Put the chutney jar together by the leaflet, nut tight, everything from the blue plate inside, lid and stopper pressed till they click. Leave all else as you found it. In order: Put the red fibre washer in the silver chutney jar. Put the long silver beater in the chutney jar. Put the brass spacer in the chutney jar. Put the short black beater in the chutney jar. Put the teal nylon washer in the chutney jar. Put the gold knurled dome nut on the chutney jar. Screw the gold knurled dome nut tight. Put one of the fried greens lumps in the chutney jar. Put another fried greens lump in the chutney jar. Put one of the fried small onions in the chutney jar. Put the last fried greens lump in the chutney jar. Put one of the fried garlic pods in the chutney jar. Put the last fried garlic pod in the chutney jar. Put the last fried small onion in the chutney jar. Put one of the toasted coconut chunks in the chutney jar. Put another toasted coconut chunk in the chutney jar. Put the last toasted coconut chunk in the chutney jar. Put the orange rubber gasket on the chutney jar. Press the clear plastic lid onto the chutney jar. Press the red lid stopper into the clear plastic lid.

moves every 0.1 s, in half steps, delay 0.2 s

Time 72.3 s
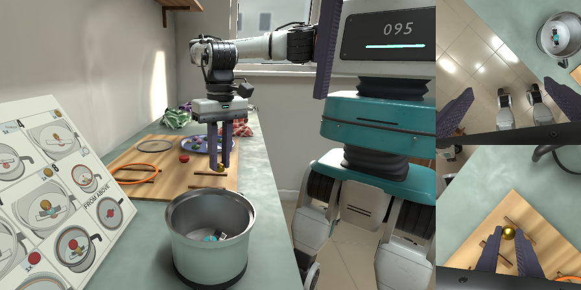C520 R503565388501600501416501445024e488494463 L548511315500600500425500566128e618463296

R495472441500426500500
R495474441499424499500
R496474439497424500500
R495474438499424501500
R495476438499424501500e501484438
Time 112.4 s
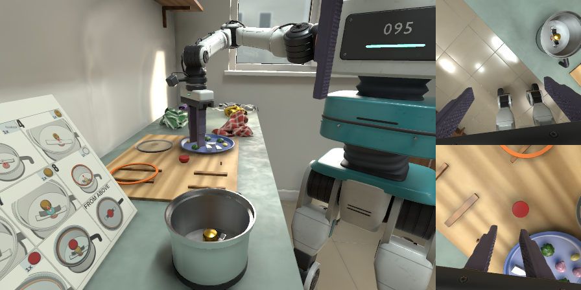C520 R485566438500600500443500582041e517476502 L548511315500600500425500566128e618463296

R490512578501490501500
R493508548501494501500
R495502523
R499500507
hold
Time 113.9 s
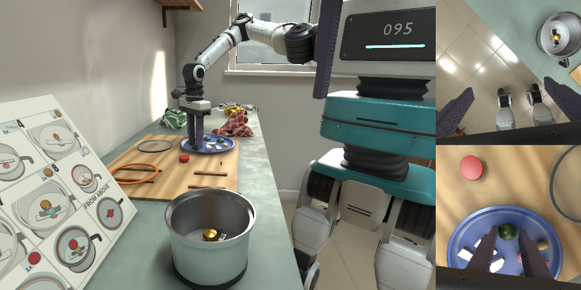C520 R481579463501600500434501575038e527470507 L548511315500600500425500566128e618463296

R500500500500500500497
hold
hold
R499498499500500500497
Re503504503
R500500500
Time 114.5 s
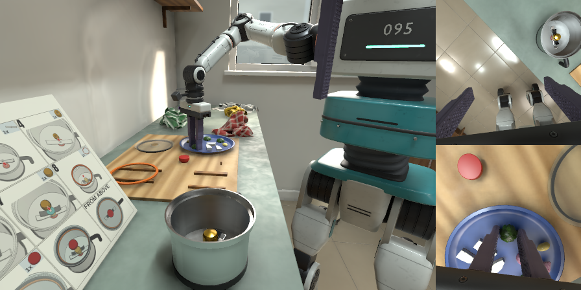C520 R481580463500600500434500575033e526470506 L548511315500600500425500566128e618463296

hold
hold
R501490499
R501480496
R505468477500502500500
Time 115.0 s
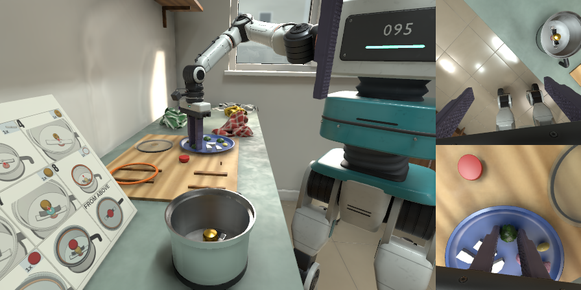C520 R481580463500600500434500575032e526471507 L548511315500600500425500566128e618463296

R507462452499504501500
R513466419500506500500
R519472392500508500500
R520476379500510500500
R522476376499510499500
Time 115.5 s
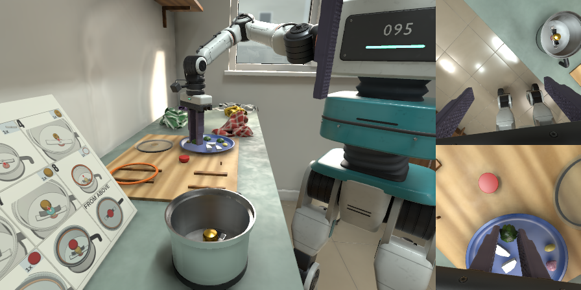C520 R483571453500600500436500577032e525471506 L548511315500600500425500566128e618463296

R522478373499510499500
R522478373500510500500
R521478372500510500500
R521476372499510499500e427562394
R522476373499510499500
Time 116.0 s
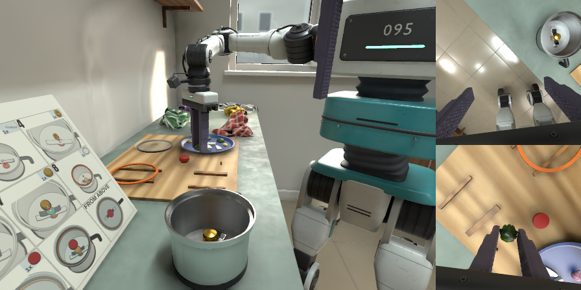C520 R489565418500600501444499583032e504486491 L548511315500600500425500566128e618463296

R522476373499510501500
R522478373499510501500
R522478373500508500500
R522480373500508500500
R524482372497510500500
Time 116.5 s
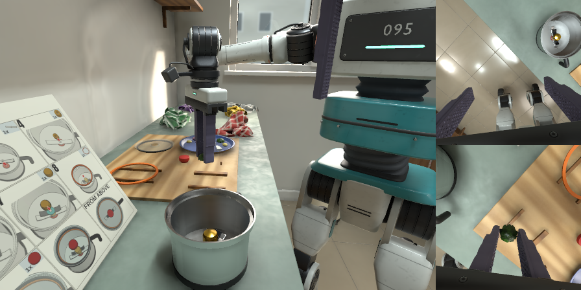C520 R495558383500600500452500588032e488500457 L548511315500600500425500566128e618463296

R524484372497510500500
R521490375499508501500
R518502386499508501500e529494393
R515518405497506500500e529496415
R512542440496504502500e521510454
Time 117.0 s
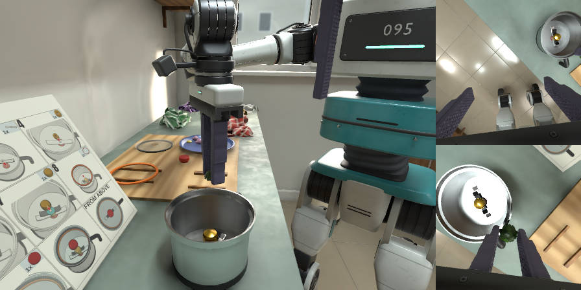C520 R501553348501600501461499592032e489503420 L548511315500600500425500566128e618463296

R512560473
R514566494
R516560504
R513544507
R510526507
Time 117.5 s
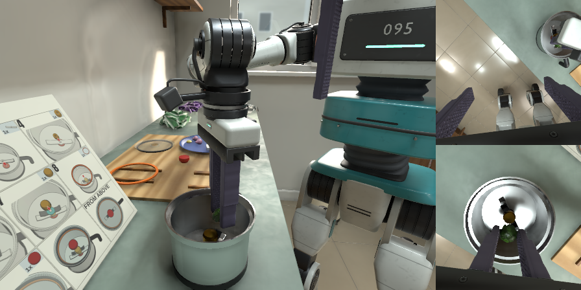C520 R505565334500600500464500593032e494506408 L548511315500600500425500566128e618463296

R506512503
hold
hold
hold
R500500500500500500509
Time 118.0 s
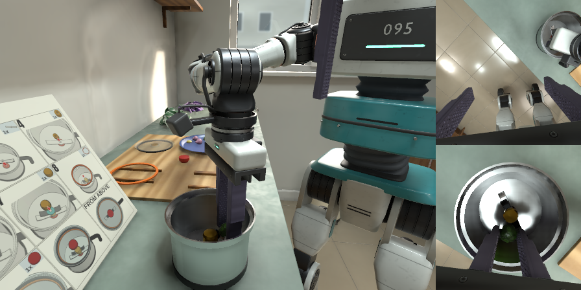C520 R507572335500600500464500593032e495510409 L548511315500600500425500566128e618463296

hold
hold
hold
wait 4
R500492500
R500478500
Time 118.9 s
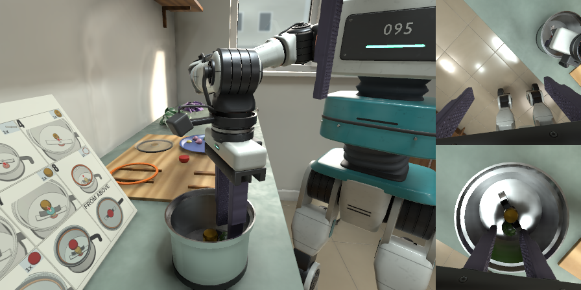C520 R507572335500600500464500593041e495510409 L548511315500600500425500566128e618463296

R499456501
R496432504501500499500
R489426517
R476442541500498500500
R457466567500494500500e471478563
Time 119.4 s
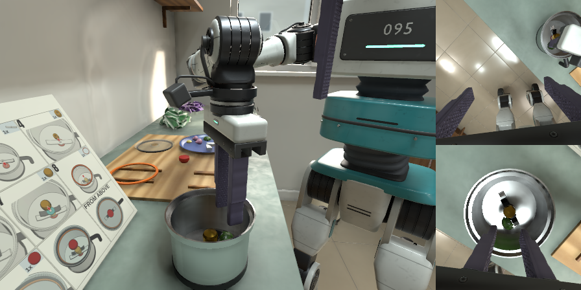C520 R507560336500600500464500593041e494506409 L548511315500600500425500566128e618463296

R444490590501492499500
R437504603501492499500
R437510608501494499500
R440510611503494500500
R445512612503492500500
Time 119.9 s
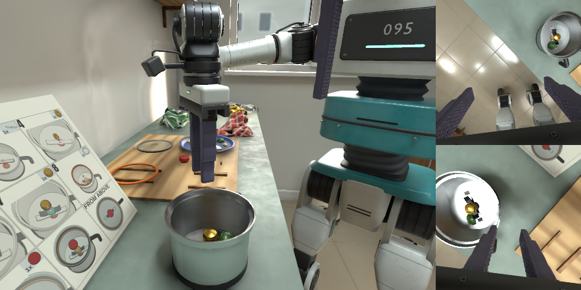C520 R493554358500600499458501591041e487502428 L548511315500600500425500566128e618463296

R449514614500492500500
R456514618500494500500
R465514620501494499500
R472512621501494499500
R482512622503494500500
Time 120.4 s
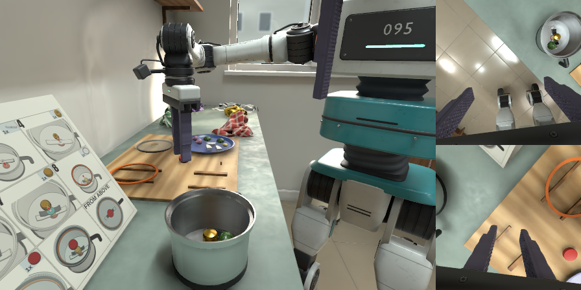C520 R479558390500600499452501588041e489499461 L548511315500600500425500566128e618463296

R489514624501492501500
R499514625500492500500
R507514624501494499500
R516514624501494499500e584442578
R526514622500492500500e592448569
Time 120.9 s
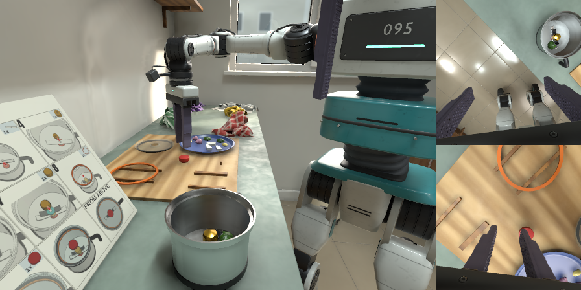C520 R476562424500600500446500584041e503486491 L548511315500600500425500566128e618463296

R534514619500492500500
R544514617501494499500
R552514614501494499500
R562514610500492500500e604458529
R569516599501492501500e603468522
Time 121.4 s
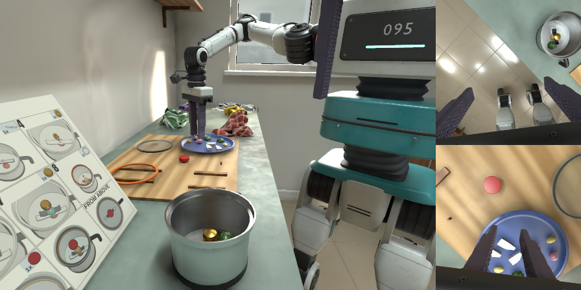C520 R485566457501600500441501581041e529471508 L548511315500600500425500566128e618463296

R571516591501492501500e598472512
R561512573501492499500e582476505
R544508549e552488499
R525504526501498499500
R509502511
